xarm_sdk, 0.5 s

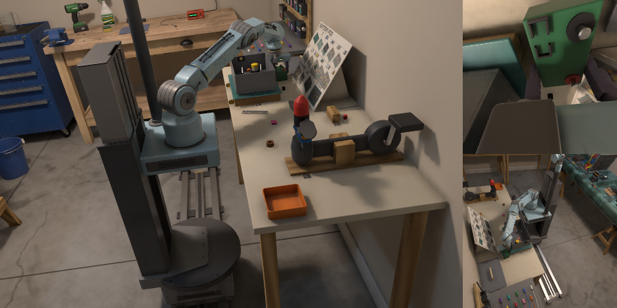R 513 533 863, 0 0 -100, 100 9 0, 54. Base. Camera 214 -1300 1539, 1 85 -52, 99 -8 -11
arm.set_servo_cartesian([513.5, 532.5, 862.8, 180.0, 0.1, 95.2])
arm.set_gripper_position(641)
base.move(0.0, 0.0, 0.0)

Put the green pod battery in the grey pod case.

arm.set_servo_cartesian([513.5, 532.8, 955.6, 179.9, -0.4, 93.1])
arm.set_gripper_position(531)
base.move(0.0, -0.2, 0.0)
